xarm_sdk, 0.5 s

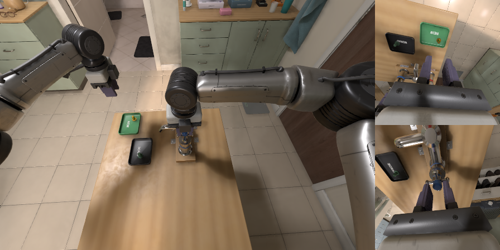R 487 -11 179, 0 0 -100, 1 -100 0, 25. L 656 249 209, 0 0 -100, 100 1 0, 26. Base. Camera 231 -4 587, 55 -4 -83, -6 -100 0
right.set_servo_cartesian([487.3, -11.3, 179.4, 179.7, -0.1, 0.7])
right.set_gripper_position(230)
left.set_servo_cartesian([656.2, 249.1, 208.7, 179.8, 0.1, 90.4])
left.set_gripper_position(239)
base.move(0.0, 0.0, 0.0)

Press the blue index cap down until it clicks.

right.set_servo_cartesian([487.5, -11.4, 169.1, 179.6, 0.0, 0.7])
right.set_gripper_position(253)
left.set_servo_cartesian([656.2, 249.1, 208.4, 179.9, 0.1, 90.4])
